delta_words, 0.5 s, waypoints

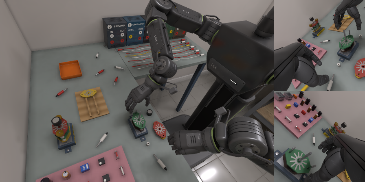R 53 482 350, 0 100 0, -88 0 -48, 68, tips 13 -1 105, 18 80 105, 3 80 105, -10 80 102, -23 81 89. L 175 447 195, 0 97 25, 100 0 -1, 15, tips 12 -20 105, 12 -59 105, 5 -37 62, -8 -34 56, -18 -33 50. Base. Camera 619, 7 73 68, 100 -9 0

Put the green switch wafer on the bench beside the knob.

R right 6 down 52 near 18 cw 4 open 1t500500500i500500500m500500500r500499500l500499500 L up 1 near 1 tipaway 0 close 1t500500500i500500500m500500500r500499499l500500500 B500500501
